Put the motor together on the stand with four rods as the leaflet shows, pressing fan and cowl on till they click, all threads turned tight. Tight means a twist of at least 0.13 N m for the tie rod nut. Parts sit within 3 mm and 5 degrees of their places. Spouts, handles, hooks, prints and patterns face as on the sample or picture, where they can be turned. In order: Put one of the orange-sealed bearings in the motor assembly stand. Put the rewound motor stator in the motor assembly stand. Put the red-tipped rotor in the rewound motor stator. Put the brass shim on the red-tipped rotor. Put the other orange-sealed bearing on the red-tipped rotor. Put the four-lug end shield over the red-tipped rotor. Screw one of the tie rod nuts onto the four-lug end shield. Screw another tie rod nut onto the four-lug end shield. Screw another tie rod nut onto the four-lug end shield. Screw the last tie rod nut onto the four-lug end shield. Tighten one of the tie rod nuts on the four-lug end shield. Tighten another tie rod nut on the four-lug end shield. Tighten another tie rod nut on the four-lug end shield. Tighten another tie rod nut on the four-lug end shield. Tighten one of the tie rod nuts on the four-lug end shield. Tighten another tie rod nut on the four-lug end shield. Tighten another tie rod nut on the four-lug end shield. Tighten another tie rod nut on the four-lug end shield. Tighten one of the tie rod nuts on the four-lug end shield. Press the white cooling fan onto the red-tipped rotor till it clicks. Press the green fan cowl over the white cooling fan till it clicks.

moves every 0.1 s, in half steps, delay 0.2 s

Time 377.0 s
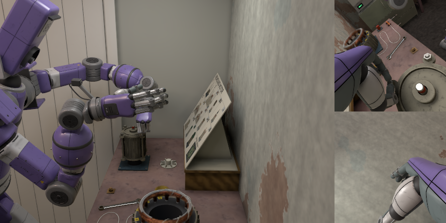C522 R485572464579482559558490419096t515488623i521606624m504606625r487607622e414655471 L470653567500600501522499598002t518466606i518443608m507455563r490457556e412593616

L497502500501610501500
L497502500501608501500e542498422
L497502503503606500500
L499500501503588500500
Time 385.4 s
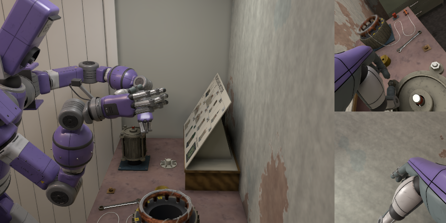C522 R485572464579482559559490420096t515488623i521606624m504606625r487607622e414655472 L470653568500600502476498597009t518470606i518436608m507457571r490460564e403597624

L499502501499422499500r500500501
L499500501499422501500
L499500501499424501500
L500500503500418500500
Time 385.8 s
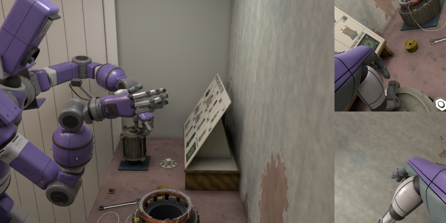C522 R485572464579482559559490420096t515488623i521606624m504606625r487607622e414655472 L470653568500600501423499563009t518470606i518436608m507457574r490460566e395592629

L500500503500408497500
L501498501500398497500e548498469
L500500500500396500500
L500500500500394500500
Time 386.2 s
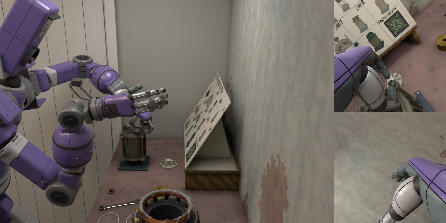C522 R485572464579482559559490419096t515488623i521606624m504606625r487607622e414655472 L470653569499600501400499507008t518470606i518436608m507457574r490460566e397592628

L497502500501390499500e575502431
L497500500503396500500
L497500500501418501500
L496500498501440501500e535496456
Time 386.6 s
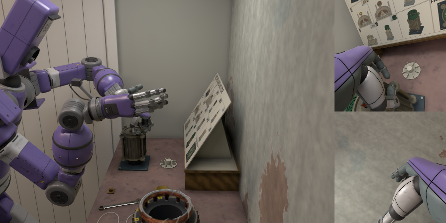C522 R485572464579483559558490419096t515488623i521606624m504606625r487607622e414655472 L469653569501600499424500435008t518470606i518436608m507457574r490460566e411592616

L497502500501470501500
hold
hold
hold
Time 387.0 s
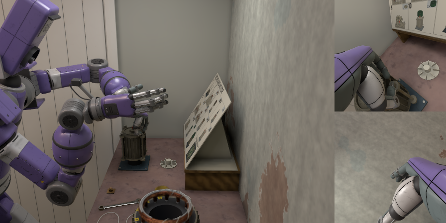C522 R485572464579482559558490419096t515488623i521606624m504606625r487607622e414655472 L469652568501600501460501409008t518470606i518436608m507457574r490460566e419592607

Lt500496500i501504500e501492499
L501502499500498500500t500495500i501505500
L500504500i501505500e503488494
L500504500500498500500t500499500i500505500e502486496
